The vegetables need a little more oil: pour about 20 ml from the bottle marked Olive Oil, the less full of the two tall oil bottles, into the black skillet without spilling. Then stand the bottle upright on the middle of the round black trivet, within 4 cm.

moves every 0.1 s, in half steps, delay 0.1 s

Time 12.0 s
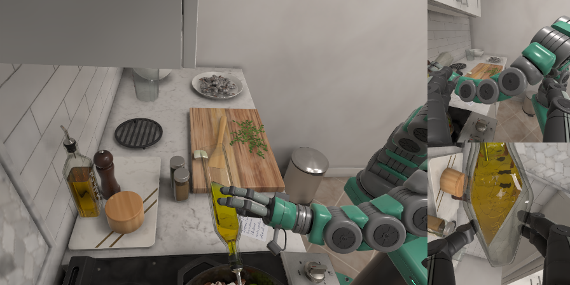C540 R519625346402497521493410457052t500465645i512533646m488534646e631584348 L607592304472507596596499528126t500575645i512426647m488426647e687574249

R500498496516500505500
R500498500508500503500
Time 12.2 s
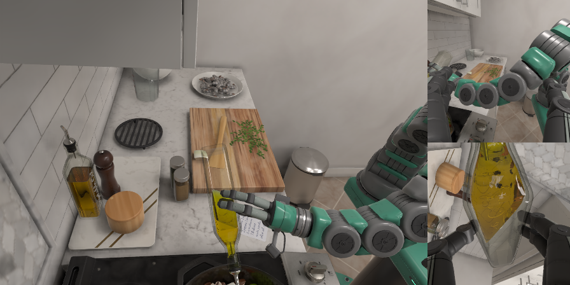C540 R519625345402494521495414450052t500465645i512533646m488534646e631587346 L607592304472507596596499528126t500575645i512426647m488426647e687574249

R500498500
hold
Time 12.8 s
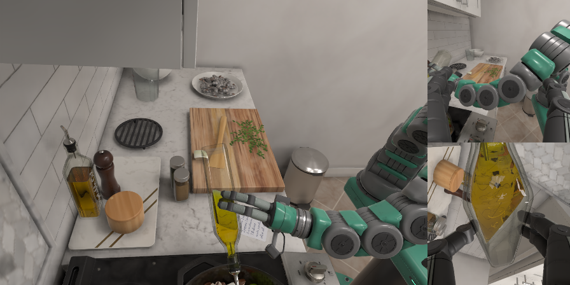C540 R519625345402493521495415448052t500465645i512533646m488534646e632588346 L607592304472507596596499528126t500575645i512426647m488426647e687574249

hold
hold
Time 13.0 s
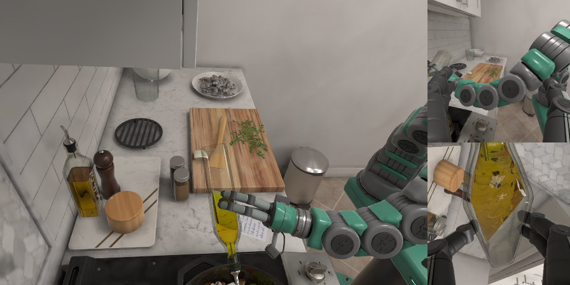C540 R519625345402493521495415448052t500465645i512533646m488534646e632588346 L607592304472507596596499528126t500575645i512426647m488426647e687574249

hold
hold
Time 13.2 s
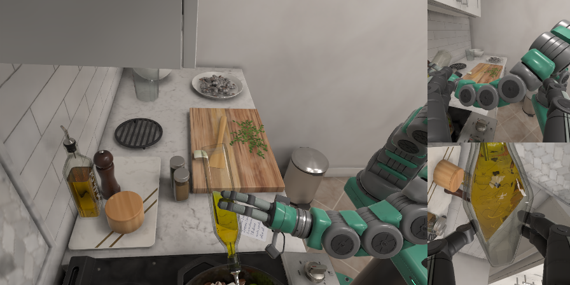C540 R519625345402493521495415448052t500465645i512533646m488534646e632588346 L607592304472507596596499528126t500575645i512426647m488426647e687574249

R500498500498500500500
R500498502492500499500
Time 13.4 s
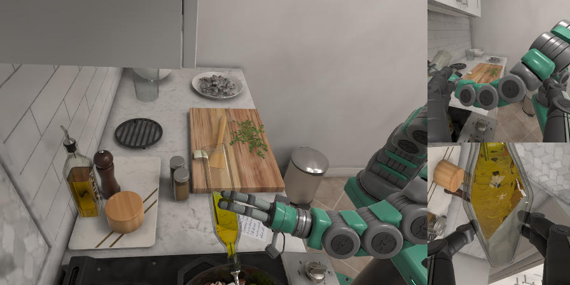C540 R519625345402493521495415448052t500465645i512533646m488534646e632588346 L607592304472507596596499528126t500575645i512426647m488426647e687574249

R500498504484500497500e504490504
R498500506476500494500
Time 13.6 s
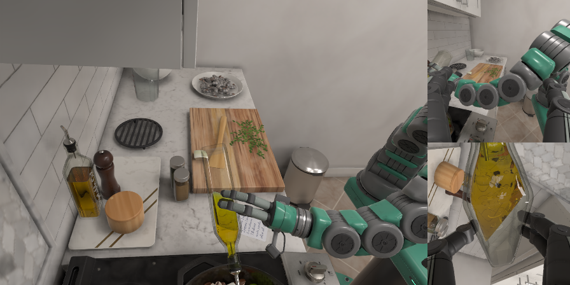C540 R519625345402494521495413451052t500465645i512533646m488534646e631587346 L607592304472507596596499528126t500575645i512426647m488426647e687574249

R498500506470500492500
R500500506469500490500
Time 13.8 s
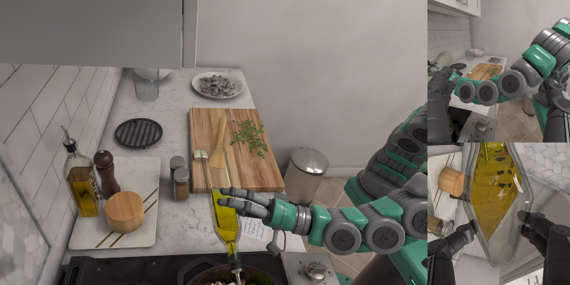C540 R519625346402500522492407463052t500465645i512533646m488534646e631584348 L607592304472507596596499528126t500575645i512426647m488426647e687574249

R499500508469500490500
R497498508468500492500
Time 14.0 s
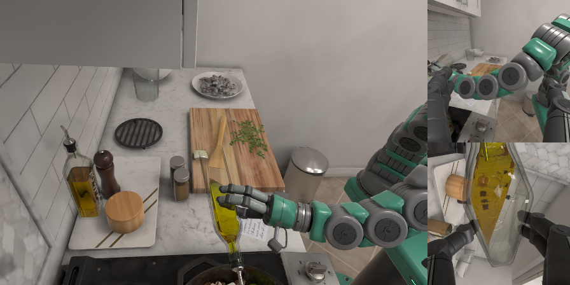C540 R519626346402505521489405472052t500465645i512533646m488534646e631582350 L607592304472507596596499528126t500575645i512426647m488426647e687574249

R497498510466500492500
R499498508466500492500
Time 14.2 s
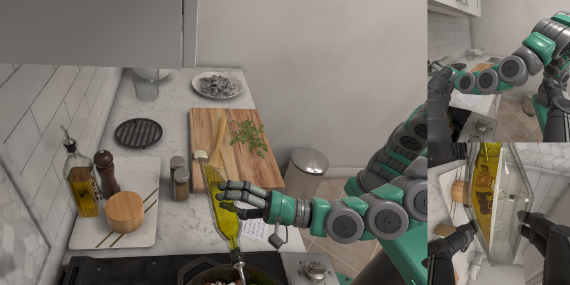C540 R518626348403512520485402487052t500465645i512533646m488534646e630577354 L607592304472507596596499528126t500575645i512426647m488426647e687574249

R499498508468500492500
R497500508468500492500
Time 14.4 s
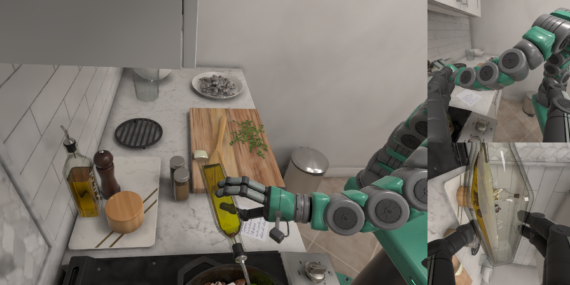C540 R518626348403516519483402496052t500465645i512533646m488534646e630576356 L607592304472507596596499528126t500575645i512426647m488426647e687574249

R497500508468500492500
R499500508470500492500
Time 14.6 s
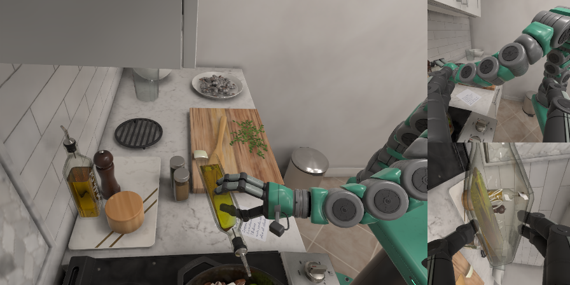C540 R518626349404522516479403511052t500465645i512533646m488534646e629572361 L607592304472507596596499528126t500575645i512426647m488426647e687574249

R499498508472500492500e500482526
R500496506478500495500e503486518
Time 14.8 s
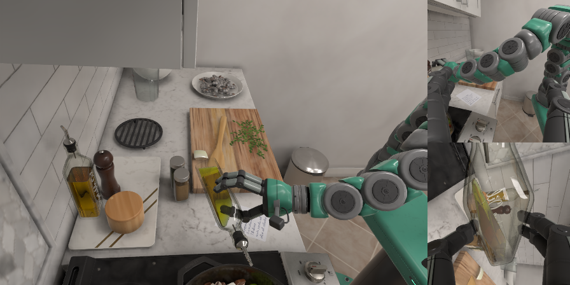C540 R518627350404526514477405519052t500465645i512533646m488534646e629570362 L607592304472507596596499528126t500575645i512426647m488426647e687574249

R500498504484498497500
hold
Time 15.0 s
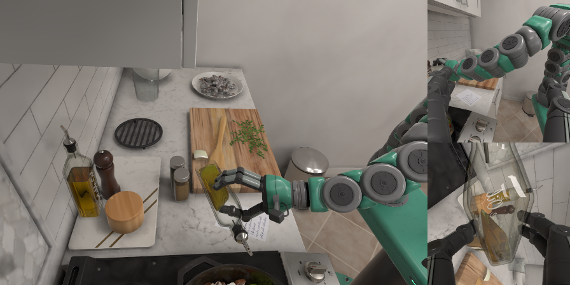C540 R518627350405529512475407527052t500465645i512533646m488534646e629569364 L607592304472507596596499528126t500575645i512426647m488426647e687574249

hold
hold
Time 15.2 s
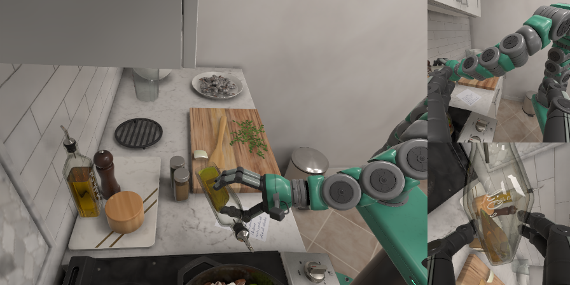C540 R518627350405529511475408529052t500465645i512533646m488534646e629568365 L607592304472507596596499528126t500575645i512426647m488426647e687574249

hold
hold
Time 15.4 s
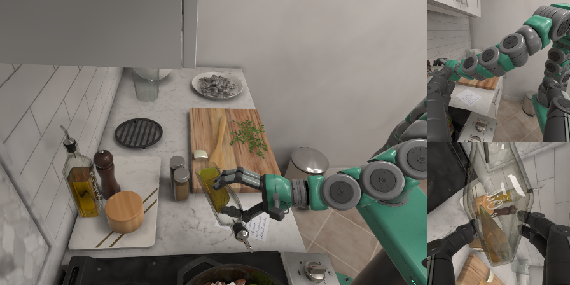C540 R518627350405529511475408529052t500465645i512533646m488534646e629568365 L607592304472507596596499528126t500575645i512426647m488426647e687574249

hold
hold
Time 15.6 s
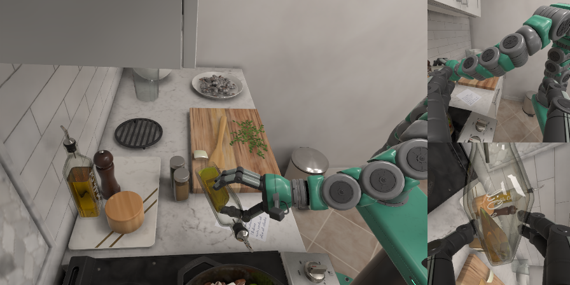C540 R518627350405529511475408529052t500465645i512533646m488534646e629568365 L607592304472507596596499528126t500575645i512426647m488426647e687574249

hold
hold
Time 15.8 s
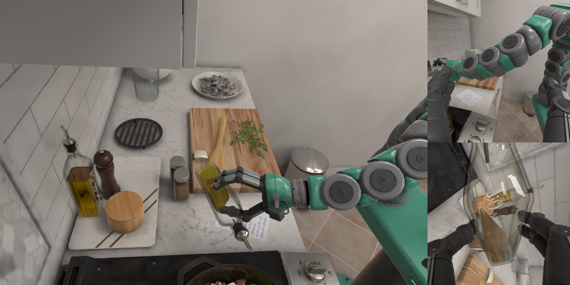C540 R518627350405529511475408529052t500465645i512533646m488534646e629568365 L607592304472507596596499528126t500575645i512426647m488426647e687574249

hold
hold
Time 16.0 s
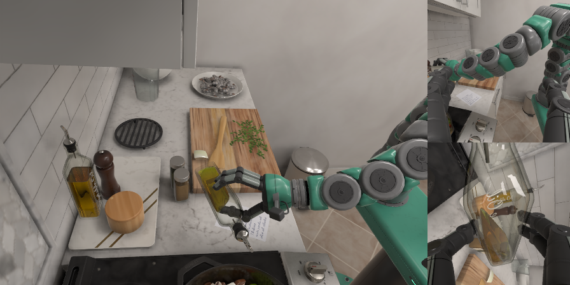C540 R518627350405529511475408529052t500465645i512533646m488534646e629568365 L607592304472507596596499528126t500575645i512426647m488426647e687574249

hold
hold
